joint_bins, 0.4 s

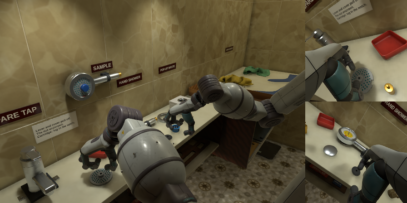R joints 52 15 -51 119 3 -102 54, 602 61 867, 1 0 -100, 100 -1 1, 33, tips 24 22 137, 24 95 138, 9 55 92. L joints 43 43 -20 104 19 -84 52, 728 408 838, -1 0 -100, -87 -50 1, 19, tips 24 -30 133, 25 -86 136, 8 -54 93. Torso joints 481. Camera 226 749 1348, 55 -73 -39, -80 -60 -2

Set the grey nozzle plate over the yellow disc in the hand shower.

128 128 128 128 128 128 128 69 128 128 128 128 128 128 128 128 128 123 126 126 122 123 137 130 41 128 128 128 128 128 128 128 128 128 128
